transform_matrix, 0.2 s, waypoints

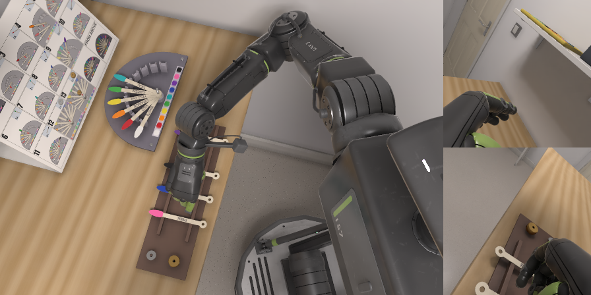R 333 -227 41, -1 0 -100, 44 90 -1, 4, tips 18 33 106, 18 61 107, 7 43 74, -10 40 66, -22 39 60. L 492 130 412, 70 -62 -35, -65 -76 3, 96, tips 15 12 123, 21 -106 124, 4 -106 125, -13 -107 122, -28 -104 102. Base. Camera 309 59 1035, -6 -37 -93, -98 18 -1
right matrix: -0.897 0.441 -0.013 0.333 0.441 0.897 0.000 -0.227 0.012 -0.005 -1.000 0.041; gripper: 0.004; thumb: 0.018 0.033 0.106; index: 0.018 0.061 0.107; middle: 0.007 0.043 0.074; ring: -0.010 0.040 0.066; little: -0.022 0.039 0.060
left matrix: 0.284 -0.650 0.704 0.492 -0.202 -0.759 -0.619 0.130 0.937 0.034 -0.347 0.412; gripper: 0.096; thumb: 0.015 0.012 0.123; index: 0.021 -0.106 0.124; middle: 0.004 -0.106 0.125; ring: -0.013 -0.107 0.122; little: -0.028 -0.104 0.102
base: 0.000 0.000 0.000

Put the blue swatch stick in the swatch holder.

right matrix: -0.897 0.441 -0.009 0.333 0.441 0.897 0.002 -0.227 0.009 -0.002 -1.000 0.029; gripper: 0.005; thumb: 0.018 0.032 0.106; ring: -0.010 0.040 0.065; little: -0.021 0.039 0.060
left matrix: 0.285 -0.650 0.704 0.491 -0.202 -0.759 -0.619 0.130 0.937 0.034 -0.347 0.412
